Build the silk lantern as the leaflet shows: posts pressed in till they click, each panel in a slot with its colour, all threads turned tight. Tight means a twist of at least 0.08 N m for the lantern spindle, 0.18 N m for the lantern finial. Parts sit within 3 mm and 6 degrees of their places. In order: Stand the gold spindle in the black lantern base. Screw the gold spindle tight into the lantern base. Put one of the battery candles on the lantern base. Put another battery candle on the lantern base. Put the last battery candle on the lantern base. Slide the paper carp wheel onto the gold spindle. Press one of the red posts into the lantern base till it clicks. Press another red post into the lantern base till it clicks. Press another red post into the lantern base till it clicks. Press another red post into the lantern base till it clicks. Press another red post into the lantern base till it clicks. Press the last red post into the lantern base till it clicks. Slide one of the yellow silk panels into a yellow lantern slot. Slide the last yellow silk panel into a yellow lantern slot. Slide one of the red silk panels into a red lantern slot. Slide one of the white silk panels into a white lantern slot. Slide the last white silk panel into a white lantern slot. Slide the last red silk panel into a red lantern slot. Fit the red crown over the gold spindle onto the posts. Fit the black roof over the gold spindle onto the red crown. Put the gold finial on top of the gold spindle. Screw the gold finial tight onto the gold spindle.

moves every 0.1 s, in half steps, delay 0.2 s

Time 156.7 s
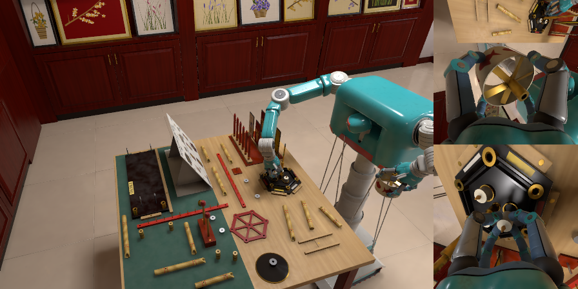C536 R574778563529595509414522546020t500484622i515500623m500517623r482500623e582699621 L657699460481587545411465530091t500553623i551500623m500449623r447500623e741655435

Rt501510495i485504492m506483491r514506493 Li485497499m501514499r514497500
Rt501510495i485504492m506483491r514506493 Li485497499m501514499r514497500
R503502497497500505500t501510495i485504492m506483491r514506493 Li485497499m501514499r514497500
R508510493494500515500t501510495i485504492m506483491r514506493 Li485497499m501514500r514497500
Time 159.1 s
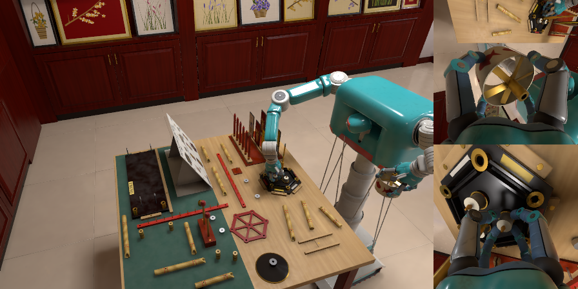C536 R575784561522597507413517546030t500478623i521500623m500521623r478500623e582701621 L657699460481587545411465530091t500553623i551500623m500449623r447500623e741655435

Rr499500500 Li485497499m501514499r514497499
Rt500499500 Li485497499m501514500r514497500
Li485497499m501514500r514497500
Li485497499m501514500r514497500
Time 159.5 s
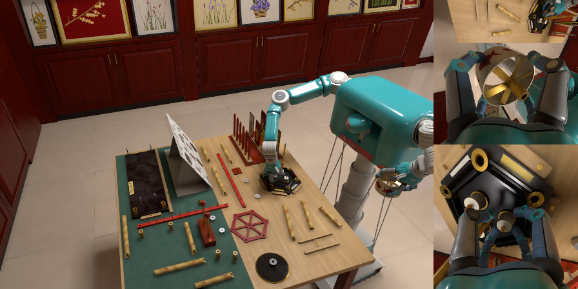C536 R575784561522597507413517546037t500475623i526500623m500525623r475500623e582701621 L657699460481587545411465530091t500553623i551500623m500449623r447500623e741655435

Li485497499m501514499r514497500
Li485497499m501514499r514497500
Li485497499m501514499r514497500
R500488500 Li485497499m501514499r514497499
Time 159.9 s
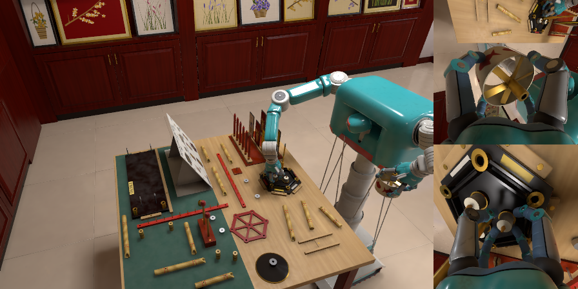C536 R575784561522597507413517546038t500474623i526500623m500525623r474500623e582701621 L657699460481587545411465530091t500553623i551500623m500449623r447500623e741655435

R500474500 Li485497499m501514499r514497499
R495454497 Li485497499m501514500r514497500
R489436497 Li485497499m501514500r514497500
R482416502500502500500 Li485497499m501514499r514497500
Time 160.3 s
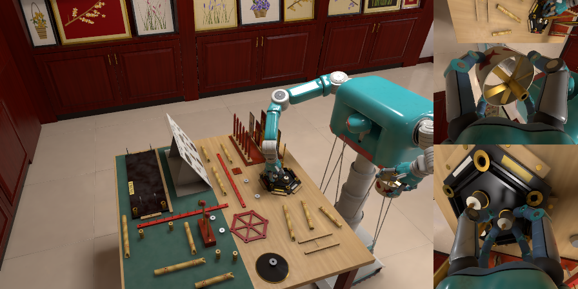C536 R574781561522597507413517546038t500474623i526500623m500525623r474500623e581698621 L657699460481587545411465530091t500553623i551500623m500449623r447500623e741655435

R475404508501506502500 Li485497499m501515499r514497500
R474394517501510502500 L501488502i485497499m501515499r514497500
R476386524503514501500 L501476502i485497499m501514499r514497500
R478384530503514503500e497428535 L491470518500504500500i485497499m501514499r514497500
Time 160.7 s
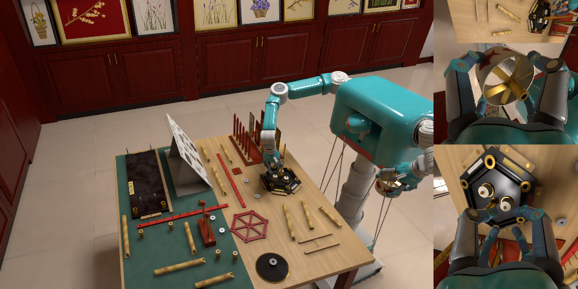C536 R570762562521597507414516549038t500474623i526500623m500525623r474500623e579686626 L657698460481587545411465530091t500553623i551500623m500449623r447500623e740655435

R478382530503514503500 L476472543500508500500i485497499m501514499r514497500
R479384532503516503500 L458490572497512499500i485497499m501514500r514497500
R480388534503516503500 L444512594497514499500i485497499m501514500r514497500e408502477
R485390545504522505500 L437522605498516501500i485497499m501514500r514497500e393502480
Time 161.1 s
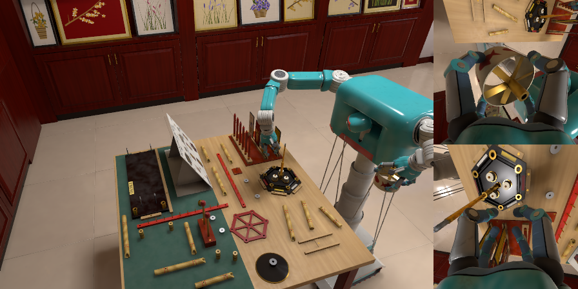C536 R565737568520598506419513558038t500474623i526500623m500525623r474500623e579671634 L654693466483587546412465534091t500553623i551500623m500449623r447500623e732654432

R494396559504532505500 L438522606498516501500i485497499m501515499r514497500e381502488
R508412577505544509500 L440524608500516500500i485497499m501515499r514497500e374506499
R522432594506552511500 L440524608500516500500i485497499m501514499r514497500e369508511
R534456605506558511500 L438524606500516500500i485497499m501514499r514497500e369506524
